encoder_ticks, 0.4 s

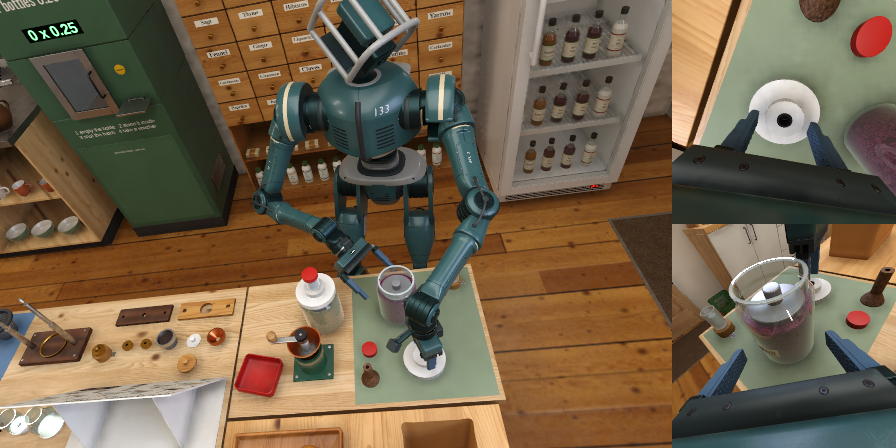R joints 23 25 -54 112 -144 44 -1, 423 57 84, 42 75 -51, 87 -50 0, 110. L joints 69 20 -72 48 -111 84 -34, 605 200 49, -1 -1 -100, -87 -50 1, 68. Torso joints 422. Base. Camera 1124 272 1116, -64 -27 -72, -21 96 -17
2312,2338,1434,3321,407,2546,2034,110,2830,2270,1230,2590,781,3007,1659,68,422,0,0,2048

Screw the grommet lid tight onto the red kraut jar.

2295,2285,1405,3188,418,2358,1962,110,2819,2260,1226,2566,779,2987,1649,19,422,0,0,2048
